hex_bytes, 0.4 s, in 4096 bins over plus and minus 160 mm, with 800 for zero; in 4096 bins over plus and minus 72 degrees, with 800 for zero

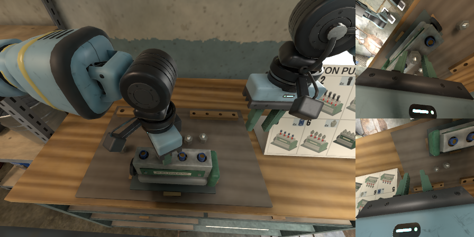R 188 264 216, 0 100 0, -100 0 4, 28. L -38 330 182, 0 100 0, -48 0 88, 38. Base. Head 3 48. Camera 473, 0 74 67, 100 0 0

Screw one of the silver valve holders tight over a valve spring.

800800800800800800BF18017FF8007FD7F62A4A85800800800800800
